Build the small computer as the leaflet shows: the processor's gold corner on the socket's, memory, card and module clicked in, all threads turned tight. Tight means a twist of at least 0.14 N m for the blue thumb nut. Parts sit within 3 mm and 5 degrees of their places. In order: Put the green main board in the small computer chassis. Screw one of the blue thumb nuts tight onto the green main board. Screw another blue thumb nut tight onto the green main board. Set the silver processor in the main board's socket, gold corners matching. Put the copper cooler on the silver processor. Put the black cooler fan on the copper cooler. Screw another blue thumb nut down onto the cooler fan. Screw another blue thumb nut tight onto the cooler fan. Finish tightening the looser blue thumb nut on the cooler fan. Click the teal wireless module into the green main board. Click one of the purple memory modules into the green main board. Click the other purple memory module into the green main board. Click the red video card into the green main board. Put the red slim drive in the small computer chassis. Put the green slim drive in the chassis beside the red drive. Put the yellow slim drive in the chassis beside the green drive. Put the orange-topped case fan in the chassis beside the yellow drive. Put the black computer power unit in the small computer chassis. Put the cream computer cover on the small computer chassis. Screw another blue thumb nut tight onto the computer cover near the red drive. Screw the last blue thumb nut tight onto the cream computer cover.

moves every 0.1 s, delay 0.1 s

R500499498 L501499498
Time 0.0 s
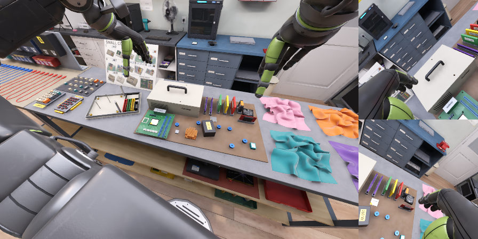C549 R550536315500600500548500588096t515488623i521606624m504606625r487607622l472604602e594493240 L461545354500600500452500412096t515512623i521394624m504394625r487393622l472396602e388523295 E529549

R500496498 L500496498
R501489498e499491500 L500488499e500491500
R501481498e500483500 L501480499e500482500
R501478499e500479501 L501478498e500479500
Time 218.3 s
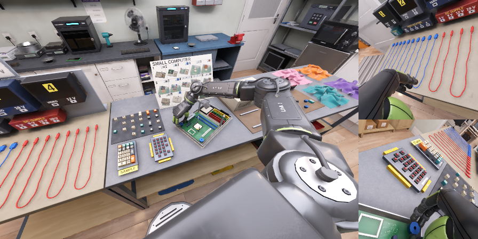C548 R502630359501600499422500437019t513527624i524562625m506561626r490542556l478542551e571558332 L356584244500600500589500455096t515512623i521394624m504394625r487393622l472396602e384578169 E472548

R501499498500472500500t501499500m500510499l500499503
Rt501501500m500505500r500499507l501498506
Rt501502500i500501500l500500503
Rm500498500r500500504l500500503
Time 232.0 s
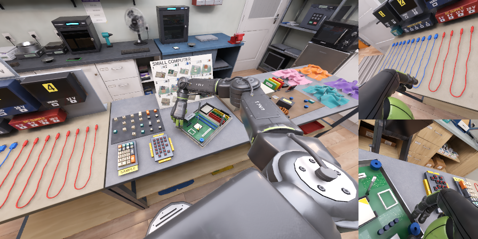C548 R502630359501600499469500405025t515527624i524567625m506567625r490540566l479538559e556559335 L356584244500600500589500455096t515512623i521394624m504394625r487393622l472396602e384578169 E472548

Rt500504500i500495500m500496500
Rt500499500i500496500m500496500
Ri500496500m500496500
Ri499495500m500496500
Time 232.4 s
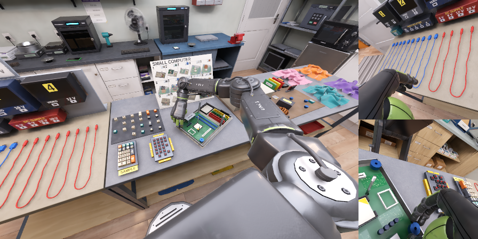C548 R502630359501600499469500405018t515528624i524560625m506561625r490540566l479538559e556559335 L356584243500600500589500455096t515512623i521394624m504394625r487393622l472396602e384578169 E472548

Rm500496500
Ri500496500m500498500
Rt500507499i500498499m500498499l500501500
Rt502519495i498493497m500493496r500501498l500501498
R501500500t503529489i497488494m499488493r500500497l501500497
Rt503529488i497486494m499486493r500500497l501500497
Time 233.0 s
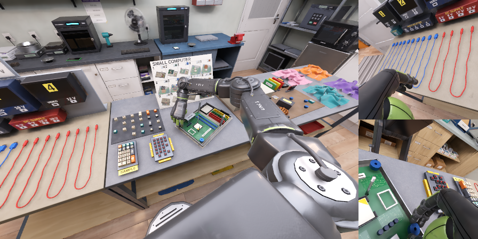C548 R502630359501600500469500405013t515530624i523557625m506559625r490541565l479539558e556559335 L356584244500600500589500455096t515512623i521394624m504394625r487393622l472396602e384578169 E472548

R500499499500503500500t503529489i497485494r500500497l501501498
R500499499500517500500r500500497l500500498
R500499499500532500500r500500497l500500498
R500499500501541500500t504529488r500500497l500500498
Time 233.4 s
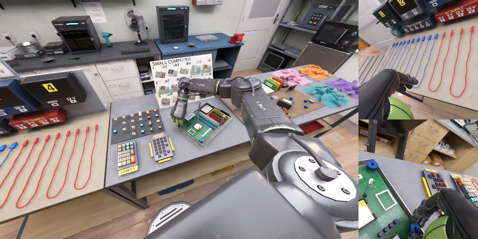C548 R502631359501600499453500412012t513531624i523556625m506559625r490540561l479539555e562559334 L356584244500600500589500455096t515512623i521394624m504394625r487393622l472396602e384578169 E472548

R499499501501541501500
R499499501500526501500t511528489i498488495m499484493r500501497l500501498
R498499502500510501500t515528489m499483492
hold
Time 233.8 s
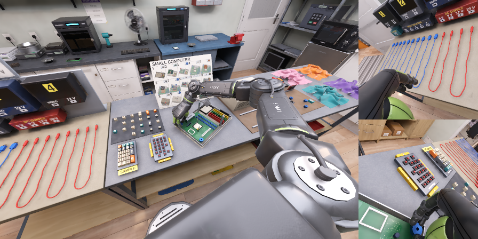C548 R502631359501600499418500442010t506532623i523553624m507560625r490541558l479540552e572558332 L356584244500600500589500455096t515512623i521394624m504394625r487393622l472396602e383578169 E472548

Rt517528489r499501499l500501499
R499498502501502501500
R499499502501509500500t518529488m497482491r500501499l500501499
R498499502501517500500
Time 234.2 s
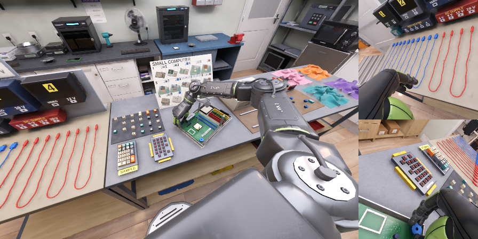C548 R502631359501600499416500445010t507532623i524554624m509560625r490542556l478541551e574558331 L356584244500600500589500455096t515512623i521394624m504394625r487393622l472396602e384578169 E472548

R499499502501521500500t520529488r500501499e515492494
R500499501500522500500
R501499500500514501500t520530487i496487494m494482490
R501499500500505501500
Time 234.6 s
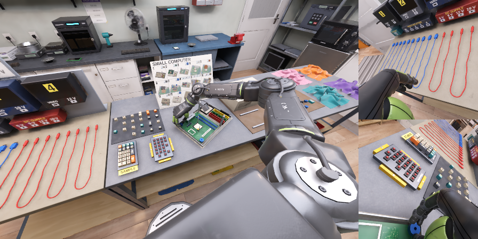C548 R501631359501600499404501471011t508531623i524556625m510559625r490543556l478542551e579556329 L356584244500600500589500455096t515512623i521394624m504394625r487393622l472396602e384578169 E472548

R501499499t521530487i496485493m498485492
Ri496481492m504499501
Rt512522492i497486495m501505504
Rt503508498i500493498m499502501
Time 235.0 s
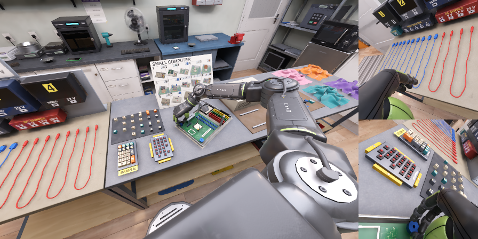C548 R501631360500600500404500473006t513533623i522561626m505547619r490543556l478542551e579555328 L356584243500600500589500455096t515512623i521394624m504394625r487393622l472396602e384578168 E472548

Rt496498499i501499499m498501499
Rt497496499i501501499m498503499
R501500495500500499500t499495499i500503499m498505500
Rt503494501i501508500m498515505r500500503l500498504
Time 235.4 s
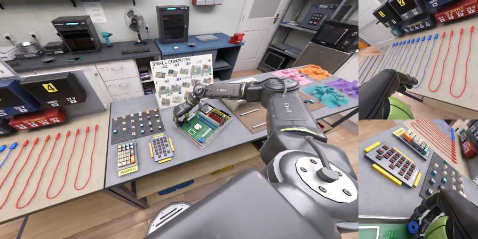C548 R502631359500600500404500473010t510530623i523562626m503548618r490543556l478542551e580555328 L356584243500600500589500455096t515512623i521394624m504394625r487393622l472396602e384578168 E472548

Rt504496502m499520507r500499503l500499503
Ri500503500m502524508r500498507l501498506
R501499499t502501501m504509503r500499504l501499504
Rt502501500m503500501l500500503
